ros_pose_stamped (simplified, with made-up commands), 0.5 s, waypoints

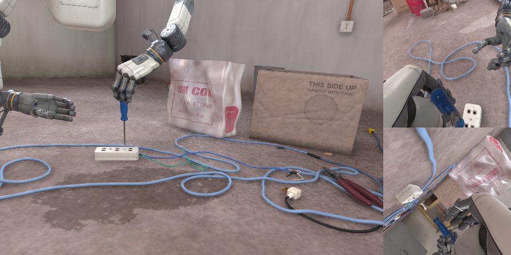R 391 -26 122, 74 67 3, -64 72 -28, 50, tips 15 14 124, 21 79 125, 4 79 125, -12 80 122, -27 82 109. L 434 159 195, -24 -22 -95, -52 85 -6, 11, tips 16 -34 123, 20 -59 126, 4 -61 124, -13 -52 122, -28 -55 109. Camera 1246 157 329, -93 25 -26, 24 97 7
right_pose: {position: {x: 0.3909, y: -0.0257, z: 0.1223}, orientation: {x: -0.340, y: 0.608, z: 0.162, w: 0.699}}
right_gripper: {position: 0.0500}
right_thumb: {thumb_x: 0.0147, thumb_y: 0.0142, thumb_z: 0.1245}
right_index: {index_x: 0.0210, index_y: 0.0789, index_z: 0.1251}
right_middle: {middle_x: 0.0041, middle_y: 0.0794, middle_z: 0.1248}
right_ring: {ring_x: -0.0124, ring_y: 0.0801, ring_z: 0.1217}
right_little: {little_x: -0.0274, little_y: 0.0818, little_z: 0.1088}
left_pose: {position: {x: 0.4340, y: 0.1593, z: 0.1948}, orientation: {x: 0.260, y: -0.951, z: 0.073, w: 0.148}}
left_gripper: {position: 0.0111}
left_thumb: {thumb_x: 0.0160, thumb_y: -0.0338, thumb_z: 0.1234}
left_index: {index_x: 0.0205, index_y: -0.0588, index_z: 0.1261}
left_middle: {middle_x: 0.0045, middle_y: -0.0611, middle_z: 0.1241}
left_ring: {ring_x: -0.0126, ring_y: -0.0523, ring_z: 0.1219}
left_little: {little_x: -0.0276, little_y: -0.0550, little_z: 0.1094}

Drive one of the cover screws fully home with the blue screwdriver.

right_pose: {position: {x: 0.3908, y: -0.0256, z: 0.1222}, orientation: {x: -0.340, y: 0.608, z: 0.162, w: 0.699}}
right_gripper: {position: 0.0499}
right_thumb: {thumb_x: 0.0148, thumb_y: 0.0140, thumb_z: 0.1247}
right_index: {index_x: 0.0210, index_y: 0.0791, index_z: 0.1251}
right_middle: {middle_x: 0.0041, middle_y: 0.0796, middle_z: 0.1248}
right_ring: {ring_x: -0.0124, ring_y: 0.0799, ring_z: 0.1217}
left_pose: {position: {x: 0.4338, y: 0.1585, z: 0.1975}, orientation: {x: 0.660, y: -0.733, z: 0.132, w: 0.095}}
left_gripper: {position: 0.0005}
left_thumb: {thumb_x: 0.0182, thumb_y: -0.0630, thumb_z: 0.1102}
left_index: {index_x: 0.0198, index_y: -0.0428, index_z: 0.1201}
left_middle: {middle_x: 0.0049, middle_y: -0.0449, middle_z: 0.1165}
left_ring: {ring_x: -0.0126, ring_y: -0.0520, ring_z: 0.1219}
left_little: {little_x: -0.0279, little_y: -0.0558, little_z: 0.1094}
